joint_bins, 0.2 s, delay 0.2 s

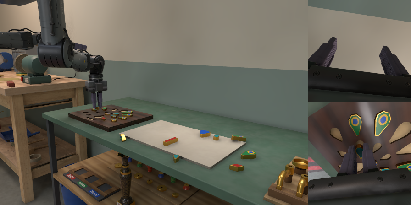R joints 0 -2 -43 86 35 -87 113, 343 -7 59, 0 0 -100, 97 -26 0, 17. L joints -40 -6 6 135 -10 -15 -3, 413 246 339, 98 -3 -17, 4 100 4, 94. Torso joints 612. Base. Camera -305 -985 323, 72 66 -21, 68 -74 1

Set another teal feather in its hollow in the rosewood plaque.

128 127 129 127 128 129 128 0 128 128 128 128 128 128 128 255 128 128 128 128
